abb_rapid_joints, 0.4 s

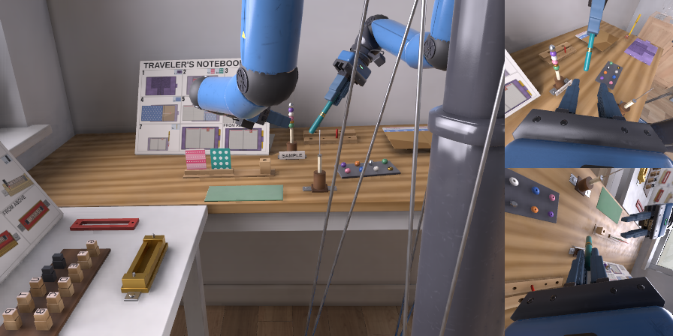R joints 20 2 96 41 -106 -10, 441 -194 179, 5 66 -75, -2 76 66, 13. L joints -6 4 76 64 -83 82, 442 -19 154, -4 -89 -45, -100 5 -1, 36. Torso joints 817. Base. Camera -484 621 495, 79 -47 -39, -53 -85 -5
T_ROB_R: MoveAbsJ [19.6,2.3,95.7,41.3,-105.9,-10.4], vmax, fine, tool0;
T_ROB_R: g_MoveTo 12.8;
T_ROB_L: MoveAbsJ [-5.6,4.4,76.5,63.7,-83.1,82.4], vmax, fine, tool0;
T_ROB_L: g_MoveTo 35.8;
Set_torso [817.4];
Set_base [0.0,0.0,0.0];

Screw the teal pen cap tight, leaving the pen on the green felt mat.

T_ROB_R: MoveAbsJ [21.3,2.2,89.5,54.6,-104.9,-52.1], vmax, fine, tool0;
T_ROB_R: g_MoveTo 0.0;
Set_base [-0.1,0.0,0.0];
